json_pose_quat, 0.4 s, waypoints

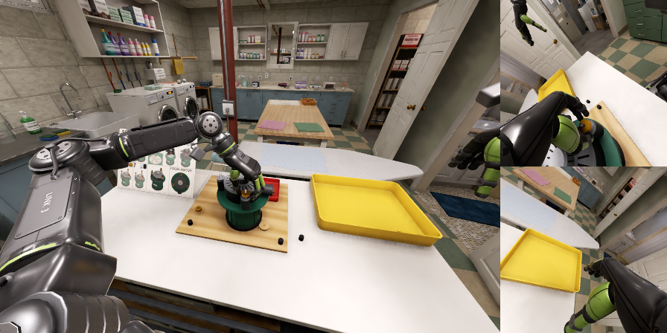R 577 -239 1209, -1 0 -100, 100 -4 -1, 96, tips 15 -12 123, 21 106 124, 4 106 125, -13 107 122, -28 104 102. L 434 231 1076, 0 1 -100, -21 98 1, 30, tips 13 -24 124, 24 -70 125, 6 -69 125, -10 -42 58, -22 -41 53. Base. Camera 103 42 1423, 74 39 -55, 47 -88 0
{"right": {"position": [0.577, -0.239, 1.209], "rotation": [0.002, -0.720, -0.694, 0.003], "gripper": 0.096, "thumb": [0.015, -0.012, 0.123], "index": [0.021, 0.106, 0.124], "middle": [0.004, 0.106, 0.125], "ring": [-0.013, 0.107, 0.122], "little": [-0.028, 0.104, 0.102]}, "left": {"position": [0.434, 0.231, 1.076], "rotation": [0.001, -0.105, 0.994, 0.007], "gripper": 0.030, "thumb": [0.013, -0.024, 0.124], "index": [0.024, -0.070, 0.125], "middle": [0.006, -0.069, 0.125], "ring": [-0.010, -0.042, 0.058], "little": [-0.022, -0.041, 0.053]}, "base": [0.000, 0.000, 0.000]}

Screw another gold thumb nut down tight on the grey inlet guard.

{"right": {"position": [0.577, -0.238, 1.209]}, "left": {"position": [0.432, 0.230, 1.076], "rotation": [-0.004, -0.462, 0.887, 0.004], "gripper": 0.033, "thumb": [0.015, -0.023, 0.124], "middle": [0.006, -0.071, 0.125], "ring": [-0.010, -0.039, 0.065], "little": [-0.022, -0.039, 0.060]}}
